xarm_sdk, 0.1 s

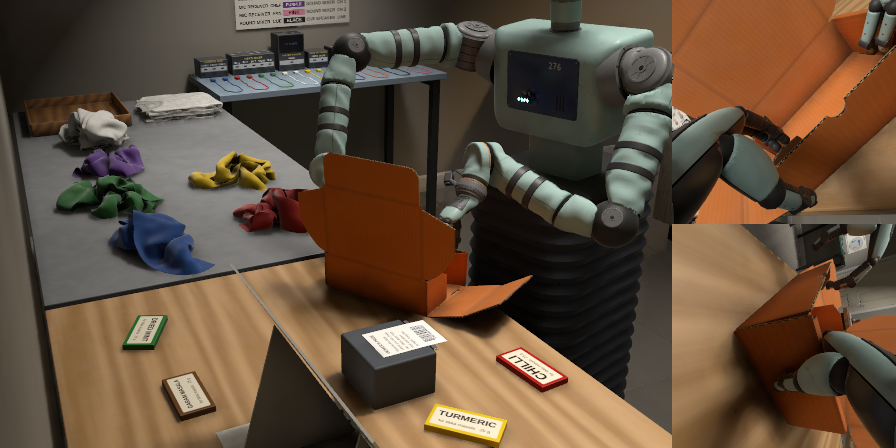R 525 -140 28, 41 11 -91, -22 97 2, 5, tips 11 45 103, 17 62 105, 4 63 105. L 407 36 71, 13 4 -99, -96 -25 -14, 54, tips 12 -6 104, 17 -73 106, 3 -73 106. Base. Camera 1447 1009 686, -57 -74 -37, -79 62 -2
right.set_servo_cartesian([525.2, -139.9, 27.7, 178.6, 24.9, -167.6])
right.set_gripper_position(48)
right.move_thumb(11.2, 45.4, 102.8)
right.move_index(17.2, 62.5, 105.4)
right.move_middle(3.8, 62.7, 105.2)
left.set_servo_cartesian([407.0, 36.1, 70.5, -172.0, 0.2, -75.6])
left.set_gripper_position(574)
left.move_thumb(12.3, -5.7, 104.3)
left.move_index(17.1, -72.6, 106.1)
left.move_middle(3.0, -72.9, 105.6)
base.move(0.0, 0.0, 0.0)

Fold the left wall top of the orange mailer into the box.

right.set_servo_cartesian([525.4, -140.8, 21.9, 179.0, 25.3, -167.3])
right.set_gripper_position(0)
right.move_thumb(15.0, 62.1, 94.8)
right.move_index(17.4, 58.0, 104.4)
right.move_middle(3.5, 55.2, 103.1)
left.set_servo_cartesian([416.3, 49.3, 94.1, -172.0, 0.3, -75.5])
left.set_gripper_position(569)
left.move_thumb(12.4, -5.8, 104.3)
left.move_index(17.1, -71.7, 106.2)
left.move_middle(3.0, -72.8, 105.6)
base.move(-0.1, 0.0, 0.0)
